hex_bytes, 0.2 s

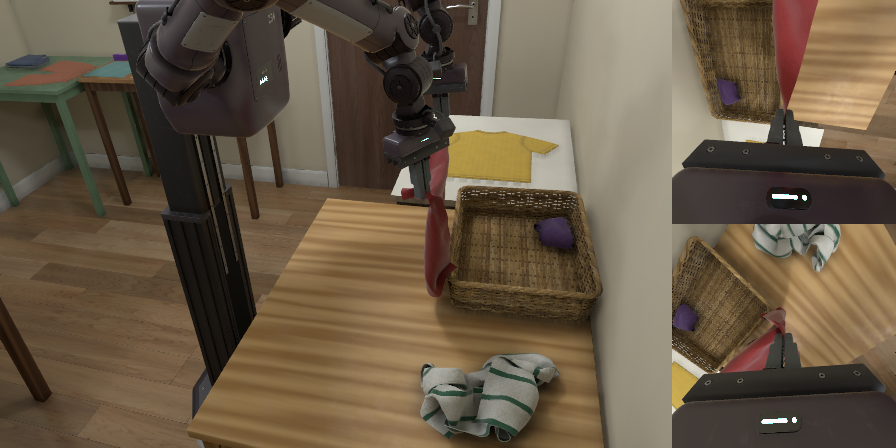R 120 502 868, 12 99 -4, -82 8 -56, 2. L 200 481 1122, 11 99 -4, -95 12 29, 2. Base. Camera 820, -4 54 84, 100 8 0

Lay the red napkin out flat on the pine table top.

7E98158107F37F5801FFF80181B8147EC7F7801FFE800800800
